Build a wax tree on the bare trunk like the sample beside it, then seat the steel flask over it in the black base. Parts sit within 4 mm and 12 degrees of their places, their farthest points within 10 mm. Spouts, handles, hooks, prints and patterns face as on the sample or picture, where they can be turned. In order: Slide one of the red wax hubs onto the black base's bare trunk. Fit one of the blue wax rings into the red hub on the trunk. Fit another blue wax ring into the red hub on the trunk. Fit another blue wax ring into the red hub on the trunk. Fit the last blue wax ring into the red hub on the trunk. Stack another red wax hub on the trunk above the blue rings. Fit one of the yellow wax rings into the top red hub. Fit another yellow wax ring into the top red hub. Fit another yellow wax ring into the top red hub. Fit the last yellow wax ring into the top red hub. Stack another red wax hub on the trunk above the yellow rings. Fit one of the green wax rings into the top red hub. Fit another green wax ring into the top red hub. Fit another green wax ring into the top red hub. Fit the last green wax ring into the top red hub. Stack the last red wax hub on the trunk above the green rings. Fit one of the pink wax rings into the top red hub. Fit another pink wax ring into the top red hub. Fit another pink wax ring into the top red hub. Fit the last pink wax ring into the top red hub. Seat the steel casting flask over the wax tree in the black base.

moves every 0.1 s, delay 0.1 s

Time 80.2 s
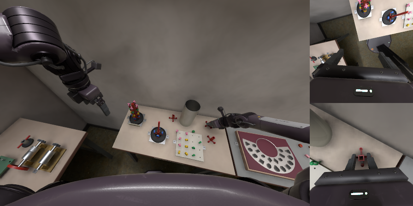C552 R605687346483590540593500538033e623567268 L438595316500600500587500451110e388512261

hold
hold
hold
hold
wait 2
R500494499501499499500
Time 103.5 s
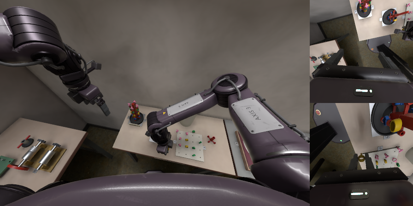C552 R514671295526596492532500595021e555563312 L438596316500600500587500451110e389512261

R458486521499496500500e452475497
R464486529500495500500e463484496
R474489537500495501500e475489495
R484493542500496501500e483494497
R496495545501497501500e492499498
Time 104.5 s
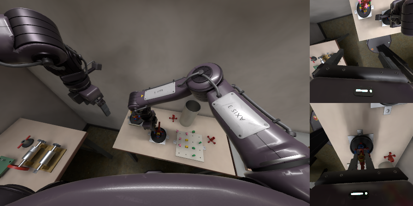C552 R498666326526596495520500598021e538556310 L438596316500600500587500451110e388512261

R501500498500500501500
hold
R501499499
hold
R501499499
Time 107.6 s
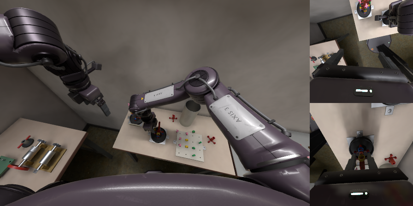C552 R498669325525597495521499598033e537558310 L438596316500600500587500451110e389512261

R494473487500510503500
R499472475499514505500
R507476464499518506496e535487505
R518484457499522506500e543493503
R527491454498525505500
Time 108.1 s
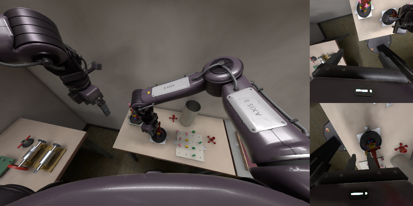C552 R501655308513598488553504585029e553550312 L438595316500600500587500451110e389511261

R536499458496529504500
R543506467495532502500
R548511478493532501500
R550515488493531501500
R551517497494530502500
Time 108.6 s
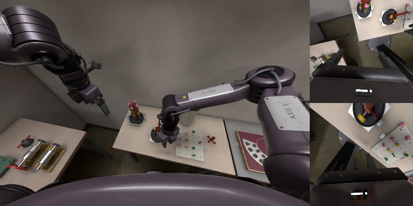C552 R522659296499597475589512545029e588557305 L438595316500600500587500451110e388512261

R550518504494528503500e554507467
R549521508496525503500
R546524512498522503500
R539528511499518502500
R531530510500514502500
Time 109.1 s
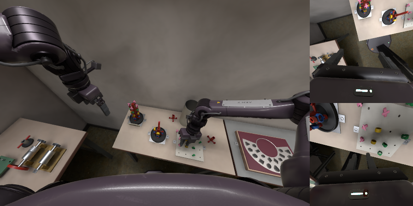C552 R547672301481594473598519500029e611562288 L438595316500600500587500451110e388512261

R519525507501508501500
R508518503501503500500
R501509500
hold
hold
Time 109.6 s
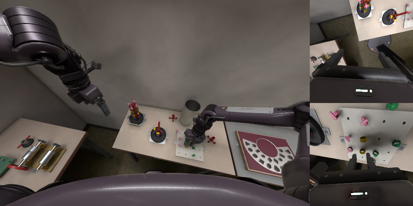C552 R553681303478594475598521493029e612566285 L438595316500600500587500451110e388512261

hold
hold
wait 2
R498499500
hold
hold
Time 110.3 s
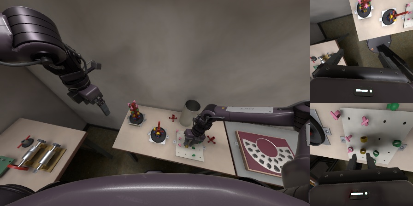C552 R552681303478594475598520493029e612566286 L438595316500600500587500451110e388512261

hold
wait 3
R500501499500503500500
R501503499500506500500
R501506499500510500500
R501508499500512499500
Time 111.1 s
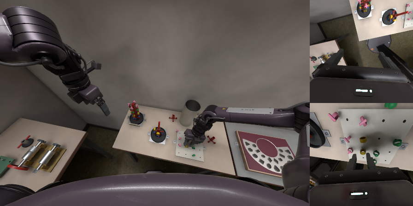C552 R552683303476594478596520482029e613567284 L438595316500600500587500451110e388512261

R501510499500509499500
R500511500501504500500
R499511500
R500509499
R500505499500500500500
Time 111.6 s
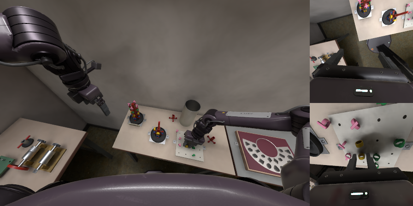C552 R553688303475595479595520476029e613570284 L438595316500600500587500451110e388512261

hold
hold
R500499499500500500491
hold
hold
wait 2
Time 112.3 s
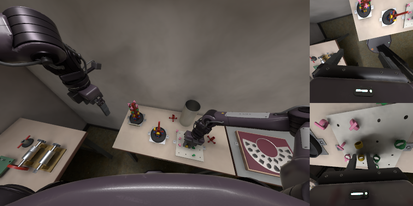C552 R553689303475595479595520476021e612571284 L438595316500600500587500451110e388512261

hold
hold
hold
R499493499e499494503
R498485500500501500500
R495476501502501500500
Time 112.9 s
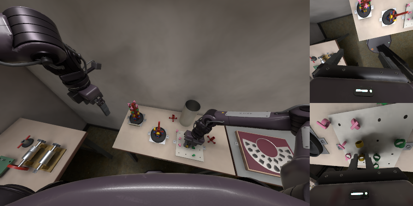C552 R552686303475595479595520475021e613568284 L438595316500600500587500451110e388512261

R490469503504500500500
R479466508507500499500
R469468515509500498500
R463473522507500498500
R461478528504500499500
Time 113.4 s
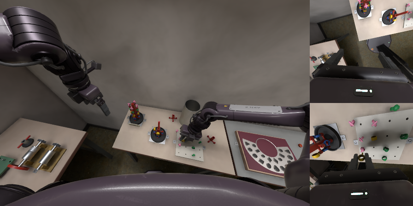C552 R537668312477597492595521478021e612563287 L438595316500600500587500451110e388512262

R461483532501500500500
R462487532498500500500e462498533
R461491531495500501500e458498532
R460493529493500502500
R462496523493500502500
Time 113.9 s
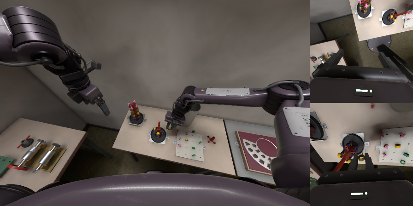C552 R518662328476596485595520477021e592562303 L438595316500600500587500451110e388511261

R466500516494500501500
R477504507496500501500
R488505500
R497504497
hold
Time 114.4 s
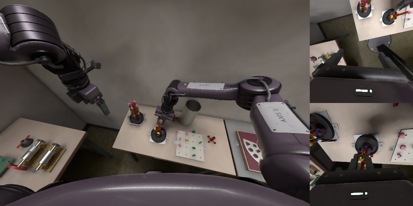C552 R507664332474594479595520475021e580565308 L438595316500600500587500451110e389511261

R501499499
hold
hold
hold
hold
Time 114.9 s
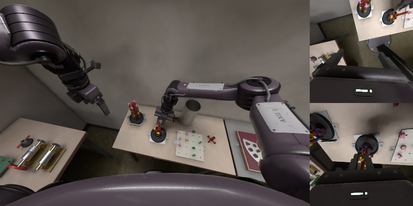C552 R507664332474594479595520475021e580565308 L438595316500600500587500451110e388512261

hold
hold
hold
R502500499
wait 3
R502503498500501500500
R502507498
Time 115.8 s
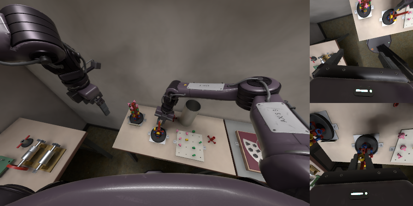C552 R507664332474594479595520475021e580565307 L438595316500600500587500451110e388512261

R502508498
R501507498
R501507498
R501505499
R501502499
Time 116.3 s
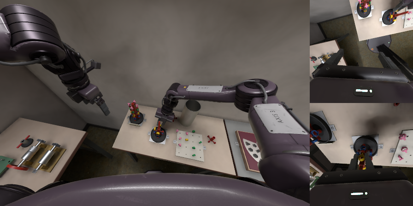C552 R508669331474594479595520474021e579567307 L438595316500600500587500451110e388511261

hold
R501500499
hold
hold
hold
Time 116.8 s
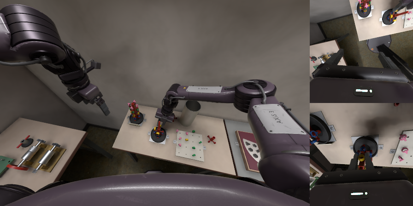C552 R508669331474594480595520474021e579567307 L438595316500600500587500451110e388512261

hold
hold
hold
hold
hold
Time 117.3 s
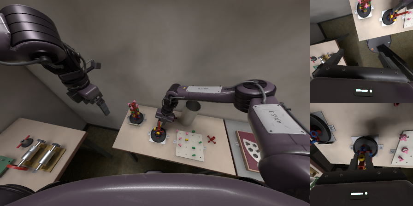C552 R508669331474594479595520474021e579567307 L438595316500600500587500451110e388512261

hold
hold
hold
hold
hold
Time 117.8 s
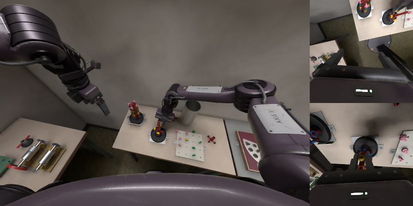C552 R508669331474594480595520474021e579567307 L438595316500600500587500451110e388512261

R500499499499500500513
hold
hold
hold
hold
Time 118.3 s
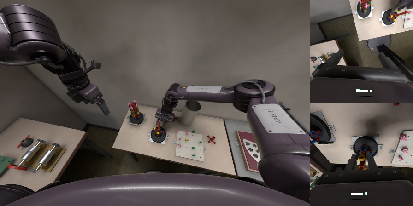C552 R507669332474594479595520474034e579567307 L438595316500600500587500451110e388511261

hold
R502497500501502500500
R503494501502505500500
R504490502501511499500
R505487501499519499500
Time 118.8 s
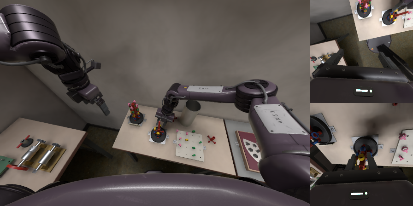C552 R508667332473595482593520469034e582567306 L438595316500600500587500451110e388511261

R509486497497526500500
R515488491496531500495e530500485
R519492487496533500500
R521496485497533500500
R524501484497533500500
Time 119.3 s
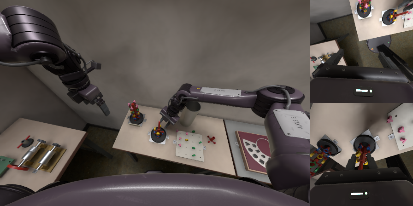C552 R515662329467594492563516424029e599569297 L438596316500600500587500451110e388512261

R524503485497533501500
R524506487497533500500
R523508488498533500500
R523509489498533500500
R523510490497533499500e515502481
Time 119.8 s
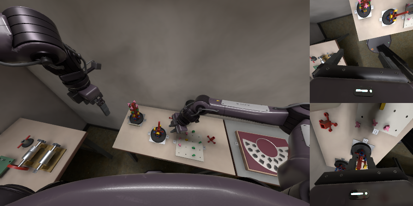C552 R528665322467594509506512401029e613572282 L438595316500600500587500451110e388512261

R523511492497533499500e510500486
R523511492498533499500
R523512492497533499500
R523512493497533500500
R523512493497533500500
